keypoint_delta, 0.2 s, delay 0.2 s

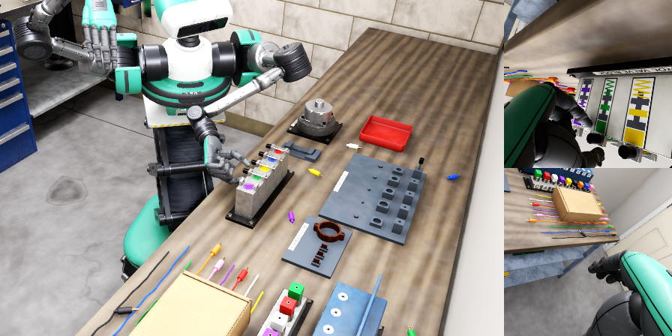R -316 505 1176, 0 100 0, 27 0 -96, 96, tips 15 -12 123, 21 106 124, 4 106 125, -13 107 122, -28 104 102. L 31 766 1078, 82 -16 -55, 29 -71 64, 15, tips 15 -27 124, 15 -69 125, 7 -44 68, -10 -41 60, -22 -40 54. Base. Camera 1744, 4 57 82, 100 -7 0

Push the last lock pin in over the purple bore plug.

R500500500t500500500 L476471512513518520516507522t500500500i500501500m499500506r500502504l501501503 B500500500
